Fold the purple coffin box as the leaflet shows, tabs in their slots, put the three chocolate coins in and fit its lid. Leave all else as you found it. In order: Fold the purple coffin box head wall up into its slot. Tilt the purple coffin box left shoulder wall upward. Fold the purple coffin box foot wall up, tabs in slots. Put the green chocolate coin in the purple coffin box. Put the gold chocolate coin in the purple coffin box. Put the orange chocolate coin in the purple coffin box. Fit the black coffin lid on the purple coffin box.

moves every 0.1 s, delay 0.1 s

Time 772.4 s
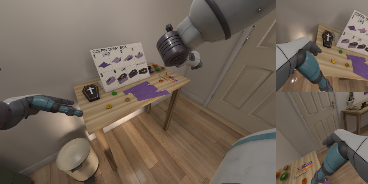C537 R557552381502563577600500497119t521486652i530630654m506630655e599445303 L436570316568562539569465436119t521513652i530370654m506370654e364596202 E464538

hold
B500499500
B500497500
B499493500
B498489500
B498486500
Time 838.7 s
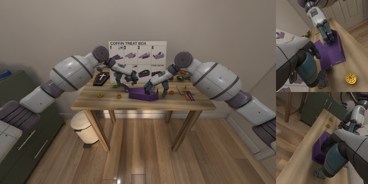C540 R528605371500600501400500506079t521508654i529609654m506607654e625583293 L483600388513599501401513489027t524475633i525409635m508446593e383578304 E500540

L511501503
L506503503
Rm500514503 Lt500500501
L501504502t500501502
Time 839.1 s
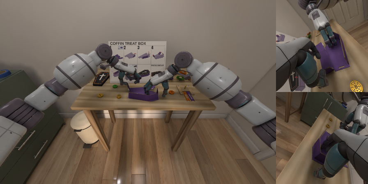C540 R528605371500600501400499506079t521508654i530608654m506607654e625583293 L487598388512599501401513489026t524473632i525409635m508446593e386577306 E500540

hold
Rm499514502 L499504502t500500502i500502500
L495501502t500496501i500505500e495496498
Ri500498501 L489498501499500499500
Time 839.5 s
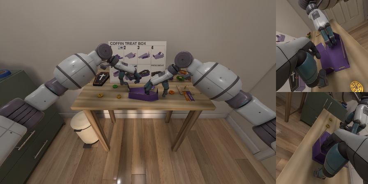C540 R528605371500600501400499506078t521508654i530605654m506608655e625583293 L487598388513599501401513489025t524473632i525409635m508446593e385577306 E500540

Ri500499501 L484502500t500496500i500505500
L481508499t500497500i500505500
Ri501500500 L481514499499500500500
Ri501501500 L482516500498500500500t500498500i500503500
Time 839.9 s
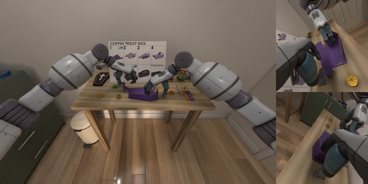C540 R528605371499600501400499506079t521508654i529605655m506610655e625583293 L481598387513599501402513489018t524469633i525416635m508446593e381577304 E500540

L485518500t500498500
Ri500502500m499507502 L489519501499500499500t500501500
Rm500503502 L497519502t500500499i500503499m500500499
Ri500502500m500501502 L505517503498500499500t501500500i500501500m500501500
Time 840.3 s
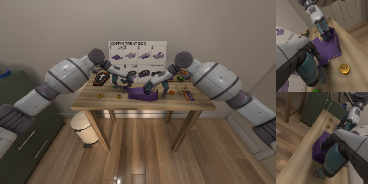C540 R528605371499600501400499506083t521508654i530606655m505617655e625583293 L475605386514599499402514489014t524467633i526418635m508446593e378580300 E500540

Rm500499502 L512510505496500498500t500499500m500501500
Ri500503499m500497501 L516503507493501496500t500498500i500499500m500500501
Rm500496501 L516496509490501494500i500499500
Ri500503499m500494501 L513493509488501494500t500499500
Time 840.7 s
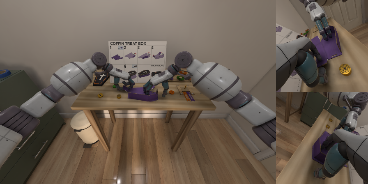C540 R528605371499600501400499506083t521508654i530607655m505616655e625583293 L479609387517598494402516488013t524466633i526419635m508446593e383582302 E500540

Rm500493502 L512493510489501494500e519496514
Rm500493502 L511495509490501494500
Ri500500501m501492502 L507499506
Ri500499501m501491502
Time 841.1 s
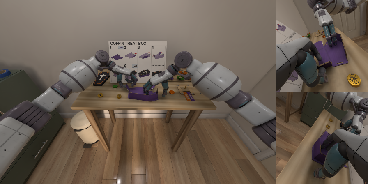C540 R528605371499600501400499506083t521508654i530610654m505615654e625583293 L484605390526594478404523487013t525466633i526419635m508446593e391581307 E500540

Rm501489502 L501502501500500500500t499499500
Ri500498500m501488502 L500502501
Rm501488501 Li500501500
R503515500i499499500m501487501 L501502502i500505500
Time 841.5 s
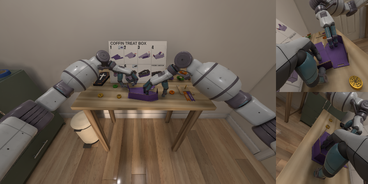C540 R528605371499600501400499506082t521508654i530609655m505614655e625583293 L485605390527593477404524487013t524466633i526419635m508446593e392581308 E500540

Rm501486501
Rm501486501 Li500505500
Rm501485501 L501503502t500499500i500505500
Rm501484500 Lt500499500i500505500
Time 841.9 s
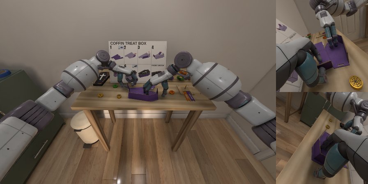C540 R528605371498600501400498506081t521508654i530608655m505613655e625583293 L485605390527594477404524486011t524466633i526423635m508446593e392581308 E500540

Ri500501500m501484500 Lt500500499i500505500
Rm501483500 L501502501t500501500i501505500
Rm501488500 Li501505500
Rm500495501 Li501505500
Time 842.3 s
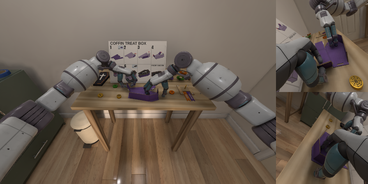C540 R528605370499600501400499506076t521508654i530609654m506601654e625583293 L485605390527594477404524487008t524466633i527429635m508446593e392582308 E500540

Rm500498501 Lt500499500i500500499
Rm500500501 Lt500496499i500501499m500500498
Rm500502501 Lt501492497i501504497m500501496
Rm500503501 Lt501489496i501508496
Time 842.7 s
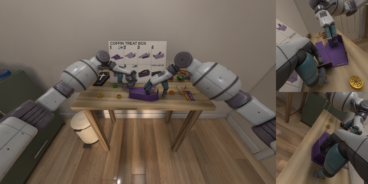C540 R528605370499600500400499506075t521508654i530608654m506600654e625583293 L485605390527594477404524487006t524466634i528432635m508446593e392582308 E500540

Rm500505501 Lm500500496
Rm500506502 L501502502t501491497i501507497m500500496
Ri500498500m500507502 Lt501492498i501506499m500500496
Rm500508502 Lm500500496
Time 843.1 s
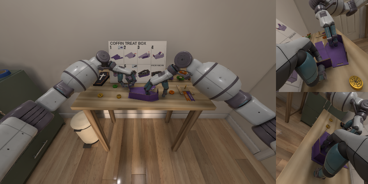C540 R528605370499600500400499506077t521508654i530610654m506601654e625583293 L485605390527594477404524487000t525458631i529438632m509446588e392582308 E500540

Rm500509502 Lt500490497i501508497m500500496
Ri500497501m500511503 L500502501499500501500t501489497i502509496m500500496
Ri500496501m500512503 L502502500500501505500t501489496i501509495m500500496
Rm499513502 L504501500501503509500
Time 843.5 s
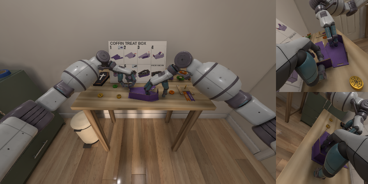C540 R528605371499600500400499506077t521508654i530610654m506602654e625583293 L485605390527594477404524486000t525457632i531439634m509446583e392581308 E500540

Ri500495501m499514502 L506499499503502511500m500499498
Rm499516502 L508499497505500512500
Ri500494501m499515502 L508497495507500511500m500498499
Ri500494500m499514502 L507496493509500509500
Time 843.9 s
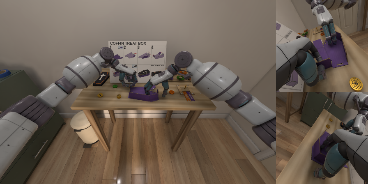C540 R528605370499600500400499506079t521508654i530610655m506606654e625583293 L486604389513597480401511489000t524457633i528439634m509445580e393577310 E500540

L505496490511501504500
Ri500494500 L503496488512502500500
L501497487512504497500e479504486
L499498488511505496500
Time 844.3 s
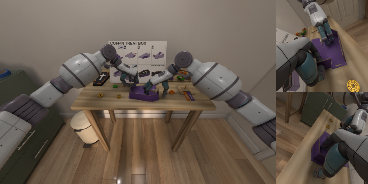C540 R528605370499600500400499506081t521508654i530606655m506614654e625583293 L488602386505600497401505491000t524458633i528439634m509444579e386575307 E500540

Ri500499500m500502502 L499500488511506497500
Rm500500502 L499501489510506499500
Ri499500500m500498502 L500502493506504499500
Ri500501500m499497502
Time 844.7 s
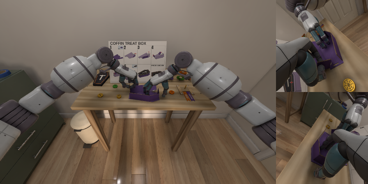C540 R528605370499600500400498506082t521508654i530605655m506616655e625583293 L487601382508599510400509499000t524458633i528439635m509444579e381577303 E500540

Ri500502500m499495501 L500503501
Rm499494501
Ri500503500m499492501
R501513501499500495500i500504500m500491501
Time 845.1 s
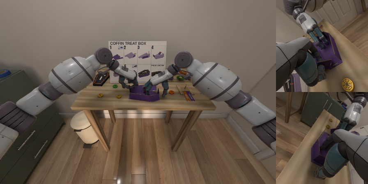C540 R528605370498600501400498506081t521508654i530604654m506616655e625583293 L487601381509599512400509501000t524458633i528439635m509444579e380578302 E500540

R501510500i500505500m500490501
R501511500499500496500i500506500m500489501
R501513500i499505500m500488501
R502516500m500487501
R502518500i500499500
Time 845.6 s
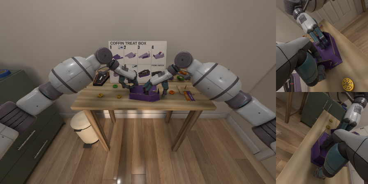C540 R527605370498600501400498505083t521508653i530610655m505613654e625583293 L487601381510599512400510501000t524457633i528439635m509444579e380578302 E500540

R503519501m501487501
R504520501i501498500m501486501
R504520501m501486500
Ri501498500m501485500
Rm501484500
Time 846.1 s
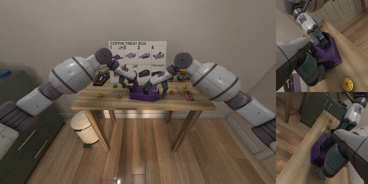C540 R527605371498600502400498505084t521506653i530609654m505612654e625584293 L487601381510599512400510501000t524457633i528439635m509444579e381578302 E500540

Rt500503500i500497501
Rm500486501 Lt502490496i502510492m500500499
R504521500 L501503501500499500500
Rt500503500 L501503499501497498500
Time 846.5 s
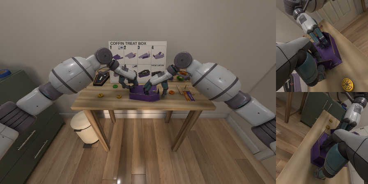C540 R527605371498600501400498505081t521506653i530610655m506606654e625584293 L487601381510599512400510501000t524457633i529439634m509444579e380578302 E500540

Rt500504500i501496500m500490501 L501503496503497499500
Rm501491501 L502504492506499502500
Rt500505500 L503505489508500504500
Rm500492501 L504506488508501505500
